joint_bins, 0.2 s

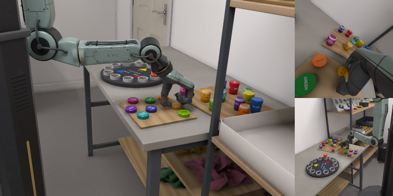R joints 56 -5 99 12 -59 -20, 378 -348 815, 0 0 -100, 77 -63 0, 21, tips 22 27 129, 23 83 131, 8 52 89, -13 48 79. Torso joints 753. Base. Camera -564 -766 1273, 80 46 -39, 51 -86 3

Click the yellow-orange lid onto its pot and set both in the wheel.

126 131 128 126 125 132 13 129 135 125 129 122 125 128 128 127 128 128 127 128 128 128 128
